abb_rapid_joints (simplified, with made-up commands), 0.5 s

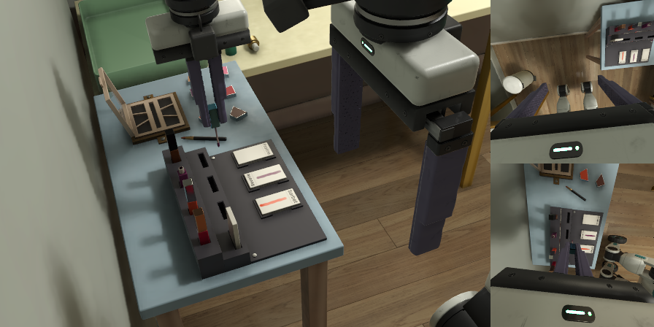R joints 86 56 -74 83 87 -102 -58, 510 -371 167, -1 1 -100, -100 9 1, 13. L joints 118 6 -91 75 -64 98 -109, 440 -18 311, 0 0 -100, 0 -100 0, 128. Torso joints 259. Base. Camera 652 300 691, -19 -71 -68, -94 34 -9
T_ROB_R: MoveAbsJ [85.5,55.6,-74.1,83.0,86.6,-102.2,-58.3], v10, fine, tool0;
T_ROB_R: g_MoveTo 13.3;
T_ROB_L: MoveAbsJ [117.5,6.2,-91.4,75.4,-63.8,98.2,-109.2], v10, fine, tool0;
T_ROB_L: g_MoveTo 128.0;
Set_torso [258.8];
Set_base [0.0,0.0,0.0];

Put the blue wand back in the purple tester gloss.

T_ROB_R: MoveAbsJ [86.3,44.5,-74.8,63.5,81.9,-100.0,-67.0], v200, fine, tool0;
T_ROB_R: g_MoveTo 8.4;
T_ROB_L: MoveAbsJ [117.5,6.3,-91.4,75.5,-63.8,98.2,-109.2], v10, fine, tool0;
Set_base [-0.1,0.0,0.0];
